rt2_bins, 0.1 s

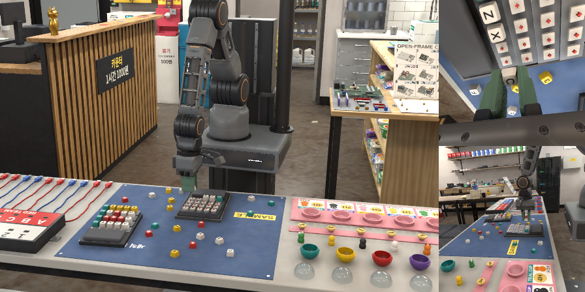R 377 -36 61, 1 -1 -100, 100 4 1, 17. Base. Camera 1700 434 651, -91 -26 -31, -28 96 0

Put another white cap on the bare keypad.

0 127 130 128 127 128 129 219 128 128 128
